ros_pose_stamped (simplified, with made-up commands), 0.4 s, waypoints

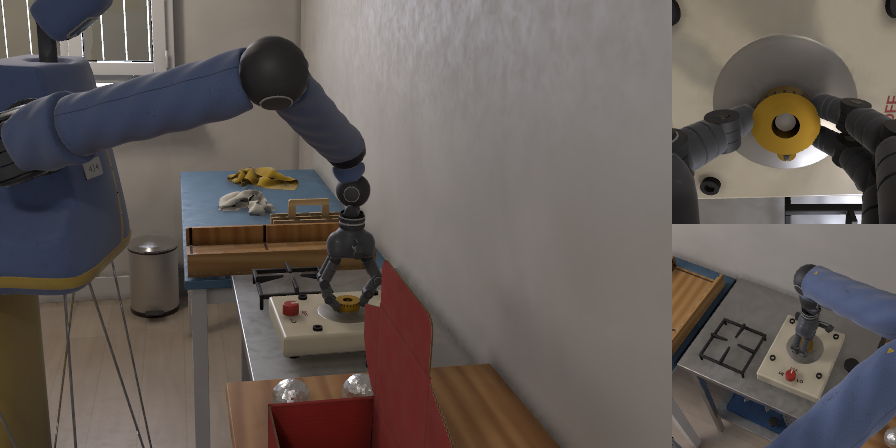R 726 4 89, -1 1 -100, -98 -19 0, 45, tips 0 -35 176, 15 31 177, -15 34 178. Camera 775 -1633 768, -5 96 -29, 100 6 3
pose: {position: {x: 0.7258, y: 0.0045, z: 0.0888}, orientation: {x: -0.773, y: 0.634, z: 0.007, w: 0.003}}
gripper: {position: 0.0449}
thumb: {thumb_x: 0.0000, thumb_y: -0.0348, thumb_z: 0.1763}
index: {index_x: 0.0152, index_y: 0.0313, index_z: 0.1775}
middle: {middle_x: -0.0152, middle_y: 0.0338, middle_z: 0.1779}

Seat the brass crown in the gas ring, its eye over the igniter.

pose: {position: {x: 0.7257, y: 0.0045, z: 0.0929}, orientation: {x: -0.773, y: 0.634, z: 0.007, w: 0.004}}
gripper: {position: 0.0513}
thumb: {thumb_x: 0.0000, thumb_y: -0.0388, thumb_z: 0.1762}
index: {index_x: 0.0152, index_y: 0.0354, index_z: 0.1777}
middle: {middle_x: -0.0152, middle_y: 0.0381, middle_z: 0.1780}
